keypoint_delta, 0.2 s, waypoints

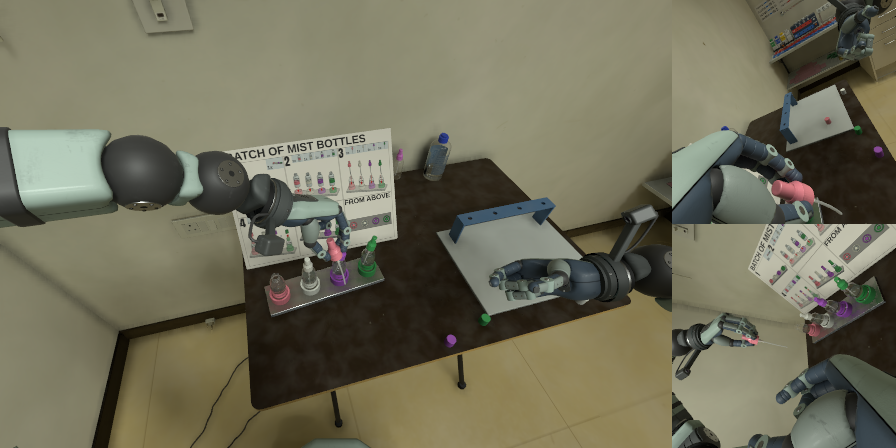R 229 336 197, -82 -32 -47, -55 64 53, 22, tips 13 16 105, 13 63 106, 5 37 62, -8 34 55. L -4 369 279, 28 94 -17, -76 11 -65, 14, tips 13 -24 104, 20 -51 105, 5 -51 105, -8 -36 46. Base. Head 0 48. Camera 661, 0 74 67, 100 0 0

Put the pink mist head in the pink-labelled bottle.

R500500501502497497497503501t500501500i500501500m500500500r500500500 L463524521480507527461511506t502483495i498510497m500509496r500500500 B500500500
